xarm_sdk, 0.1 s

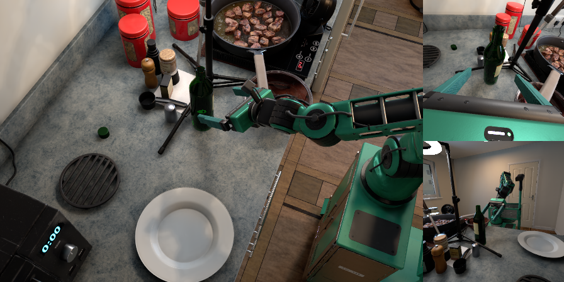R 810 57 1074, 73 -31 -62, -39 -92 0, 128. Camera 567 679 1992, 20 -47 -86, -92 -39 0
arm.set_servo_cartesian([809.8, 56.8, 1074.4, -179.9, -51.9, -23.0])
arm.set_gripper_position(850)

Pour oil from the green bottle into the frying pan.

arm.set_servo_cartesian([818.1, 54.3, 1066.8, -179.8, -51.9, -23.1])
